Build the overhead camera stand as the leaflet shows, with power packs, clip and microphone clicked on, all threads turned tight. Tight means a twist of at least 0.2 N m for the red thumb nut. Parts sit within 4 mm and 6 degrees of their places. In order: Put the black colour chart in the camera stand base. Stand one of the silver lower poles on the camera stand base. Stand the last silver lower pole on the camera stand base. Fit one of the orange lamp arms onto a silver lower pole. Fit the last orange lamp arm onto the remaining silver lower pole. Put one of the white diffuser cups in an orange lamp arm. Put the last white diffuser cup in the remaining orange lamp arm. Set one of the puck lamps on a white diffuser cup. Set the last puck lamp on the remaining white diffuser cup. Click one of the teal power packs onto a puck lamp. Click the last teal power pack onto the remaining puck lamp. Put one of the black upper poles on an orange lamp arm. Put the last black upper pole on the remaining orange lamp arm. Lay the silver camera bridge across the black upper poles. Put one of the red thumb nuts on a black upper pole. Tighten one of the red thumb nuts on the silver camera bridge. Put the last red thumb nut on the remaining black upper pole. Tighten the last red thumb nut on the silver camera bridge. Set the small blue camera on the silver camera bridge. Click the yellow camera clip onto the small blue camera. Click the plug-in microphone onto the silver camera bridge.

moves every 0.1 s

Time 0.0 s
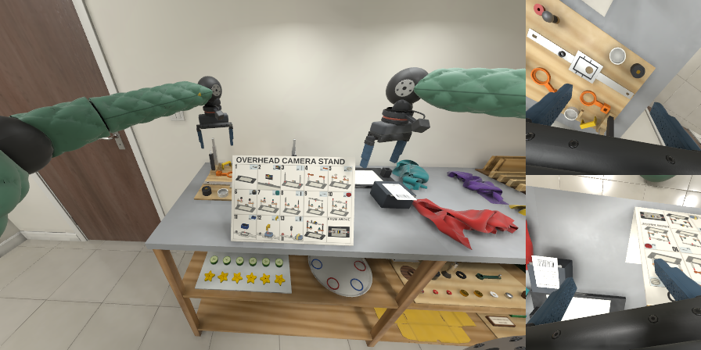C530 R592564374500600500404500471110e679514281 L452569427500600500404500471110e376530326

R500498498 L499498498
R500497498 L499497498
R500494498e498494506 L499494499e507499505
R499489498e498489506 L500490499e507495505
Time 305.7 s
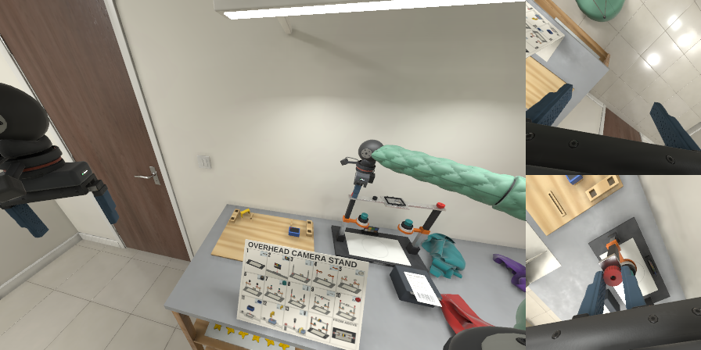C530 R605621410497600501548500588023e679569305 L408568313500600500404500471110e310539237

hold
R499499498
hold
R499498498500496500500
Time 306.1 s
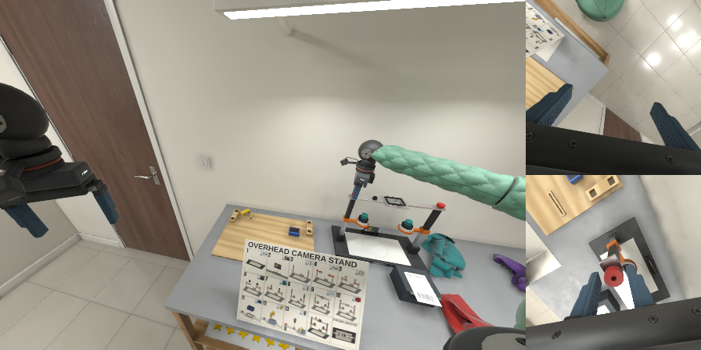C530 R605622410497600501548501588036e679569305 L408568313500600500404500471110e310539237

R500497499501478500500
R500498499501458500500
R499498498501449500500
R499498498502446500500
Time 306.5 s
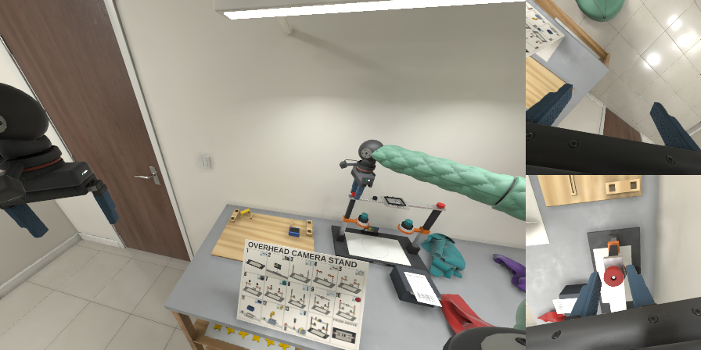C530 R605621410497600500500500600036e679569305 L408568313500600500404500471110e310538237

R499498498502446499500
R500498498502446499500e497502506
R499498499501446499500
R500498499501445500500
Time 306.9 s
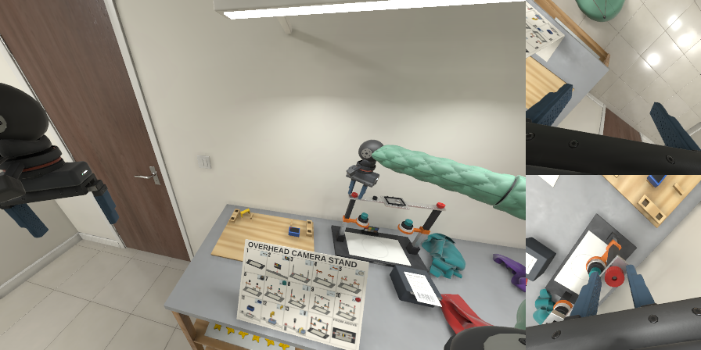C530 R605621410497600501429498571036e679568305 L408568313500600500404500471110e310538237

R499499498501445500500
R500498498502446500500
R499498499502447499500
R499498499502447499500
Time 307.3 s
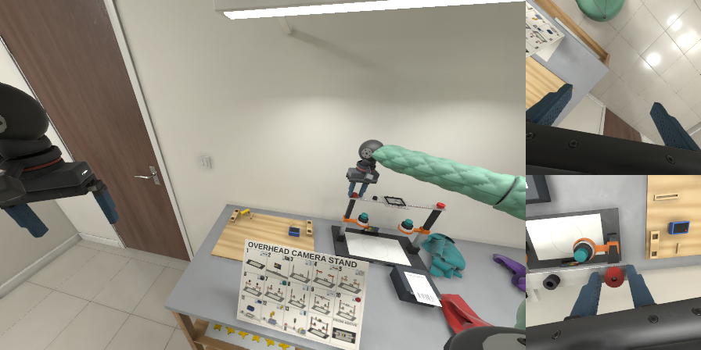C530 R605621410497600501400497498036e679568305 L408568313500600500404500471110e310538237

R499498498501447499500
R500498498501446499500
R499498499501446500500
R499498499502447500500e497501506
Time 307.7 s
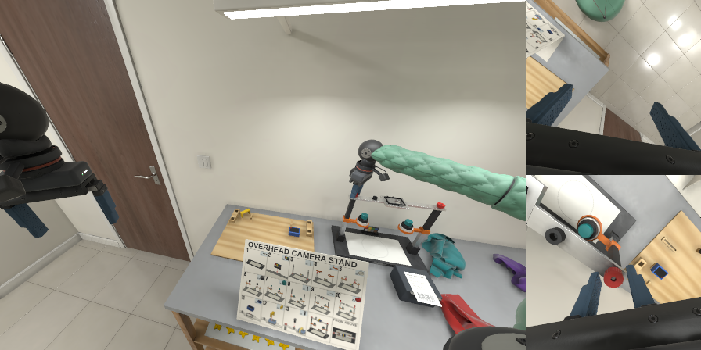C530 R605621410497600500430498429036e679569305 L408568313500600500404500471110e310538237

R499498498502446500500
R500497498502446499500
R500498498502445499500
R499498499502447499500
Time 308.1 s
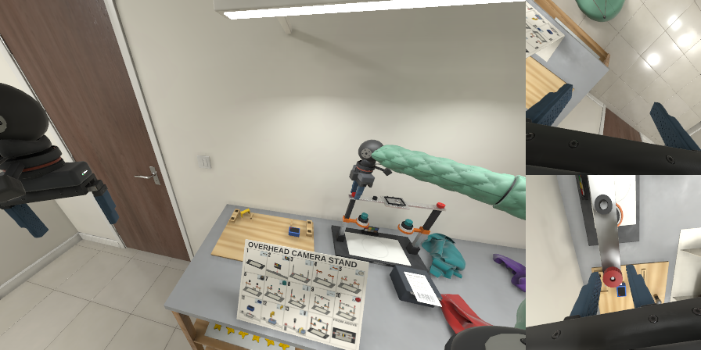C530 R605621410498600501501501400036e679568305 L408568313500600500404500471110e310538237

R499498499501446499500
R499499498501446500500
R499499498501446500500
R500498498502446500500
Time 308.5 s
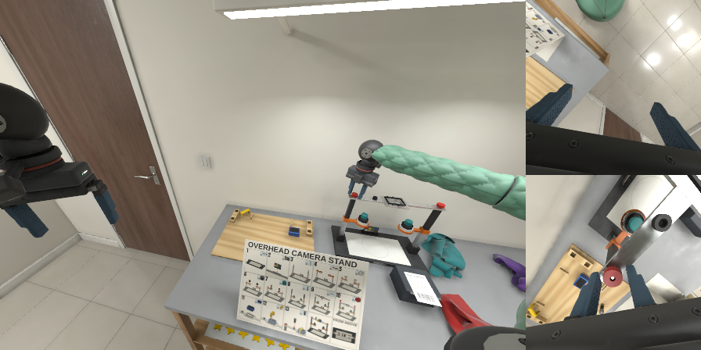C530 R605621410497600501571502430036e679568305 L408568313500600500404500471110e310538237

R499498499502445499500
R500498499502446499500
R499498498502447500500
R499498498501449500500
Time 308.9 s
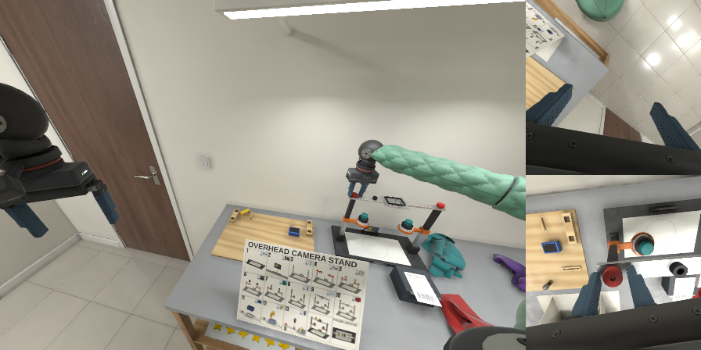C530 R605621410497600501600503501036e679568305 L408568313500600500404500471110e310538237

R499498498501467500500
hold
hold
R500498499500500500464
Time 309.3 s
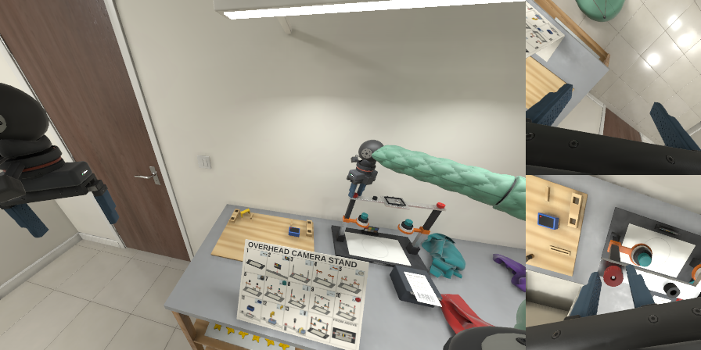C530 R605621410497600501595503530036e679568305 L408568313500600500404500471110e310538237

hold
hold
R499498498
hold
hold
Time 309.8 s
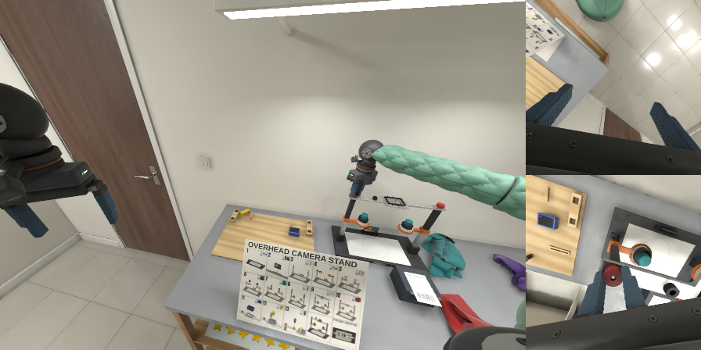C530 R605621410497600501595503530023e679568305 L408568313500600500404500471110e310538237

R499498498500521500500e496503507
R498498498499542500500
R498498499498552500500
R498498499498552500500
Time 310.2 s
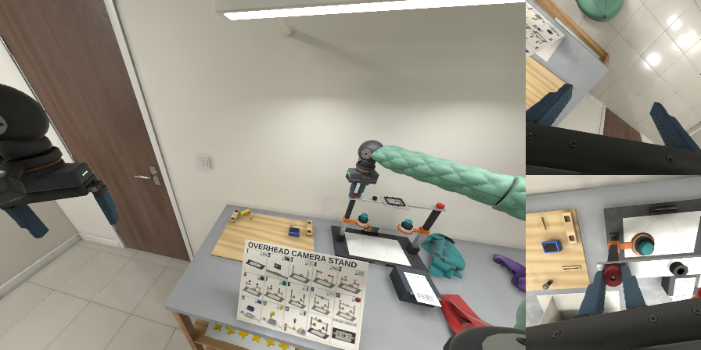C530 R605622410498600501598503482023e679569305 L408569313500600500404500471110e310539237

R498498499499552500500
R498498498499552500500
R498498498499552500500e495504509
R498498498499551500500
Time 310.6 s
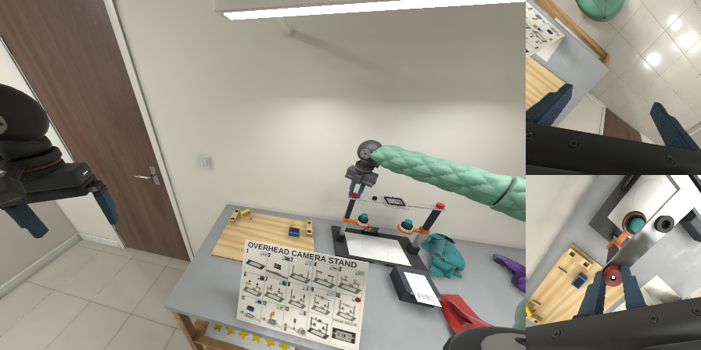C530 R604622410499600501560502420023e678569305 L407569313500600500404500471110e310539237

R498498498499552500500
R498498498499551500500
R498498498499551500500
R498498498499552500500
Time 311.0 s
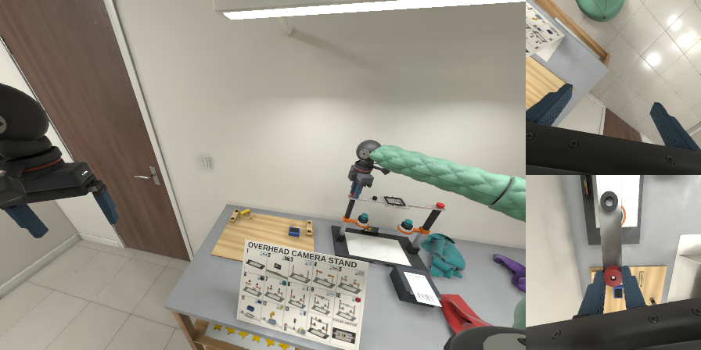C530 R604622410500600501489501401023e678569306 L407569313500600500404500471110e310539237

R498498498499552500500
R498498498499552501500
R497498498499552501500
R497498499499552500500e496503508
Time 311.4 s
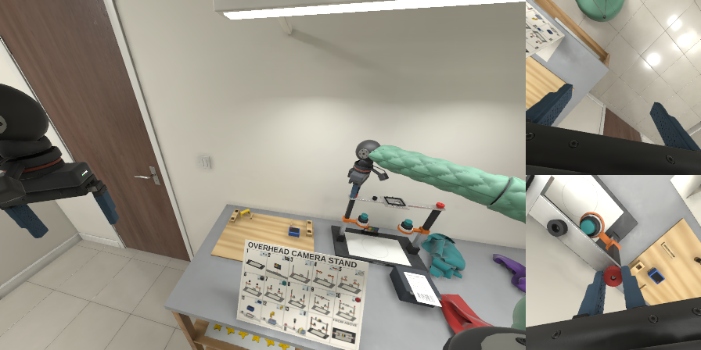C530 R604622410500600500424500435023e678570306 L407569312500600500404500471110e310539237

R498498499499554500500
R499498498500556501500
R499498498500557501500
R499498498500557501500
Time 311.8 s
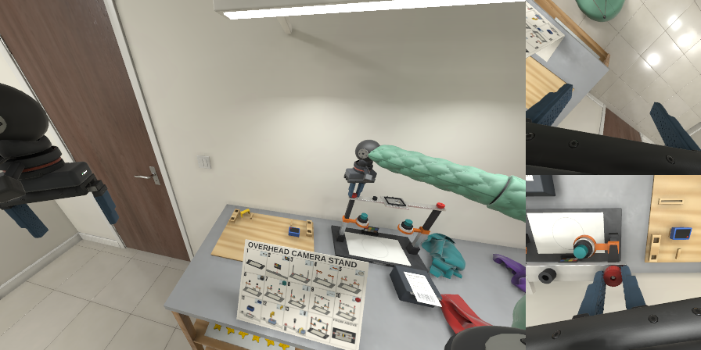C530 R604622410500600500401500511023e678569307 L407568313500600500404500471110e310539237

R498498498500556501500
R498498498500555501500
R498498499500544501500
R498498499500533500500
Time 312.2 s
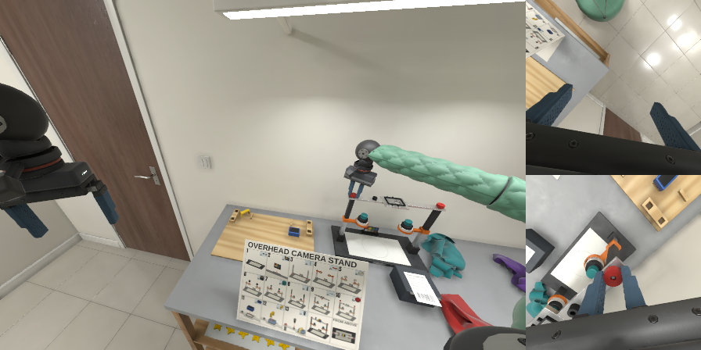C530 R603622410500600500434500575023e677570307 L407568313500600500404500471110e309539237

R498498498500526500500
R498498498500524500500
R498498498500525500500
R498498499500525500500
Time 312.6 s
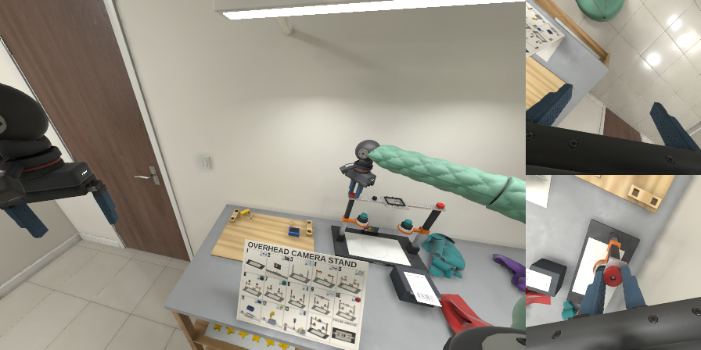C530 R603622410500600500466500594023e677570307 L407568313500600500404500471110e309539237

R498498499500525500500
R498498499500524500500
R499498498500515500500
hold
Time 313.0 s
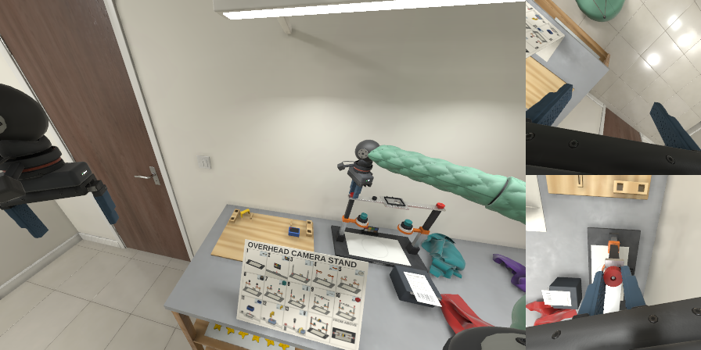C530 R603622410500600500495500600023e677570307 L407568313500600500404500471110e309539237

hold
R499498498500499500500
R500498498500497500517
hold
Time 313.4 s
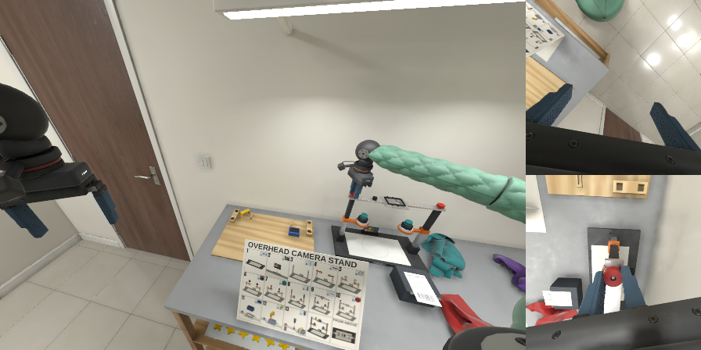C530 R604622410500600500494500600023e678570306 L407568313500600500404500471110e310539237

hold
hold
R500497499
R500492499
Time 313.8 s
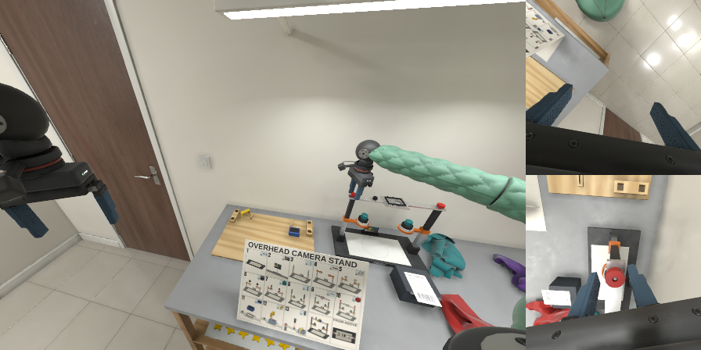C530 R604622410500600500493500600040e678570306 L408568313500600500404500471110e310539237

R498487499
R494485499
R488488500500498500540
R477498502500495500540e488512520
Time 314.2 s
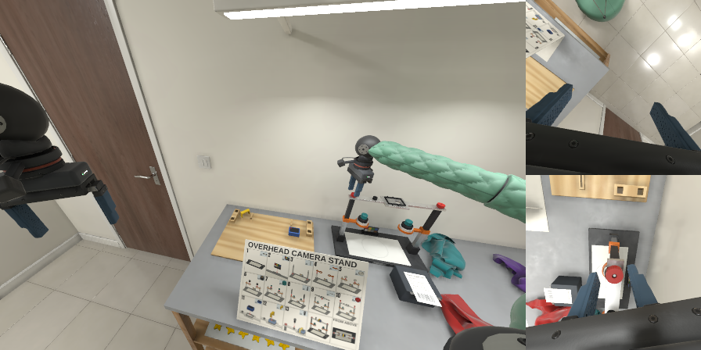C530 R602617410500600500493500600040e677571308 L408568313500600500404500471110e310539237

R468510504500492500540
R463518505500487500527
R464521504500483500500
R465522504500481500500
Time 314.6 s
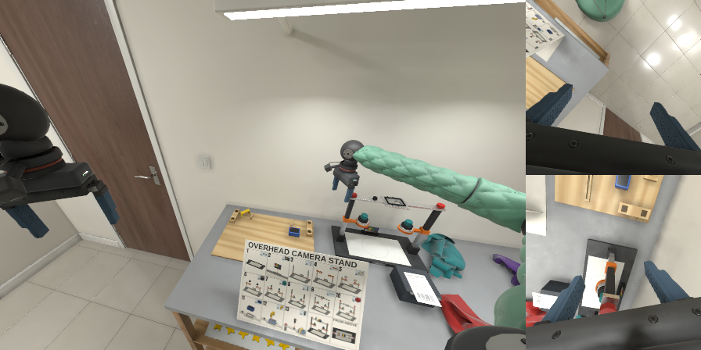C530 R590623412500600500478500598084e671578317 L408569313500600500404500471110e310539237

R466522503500481500500
R466522503501481500500
R465522503501481500500
R465523504500481500500
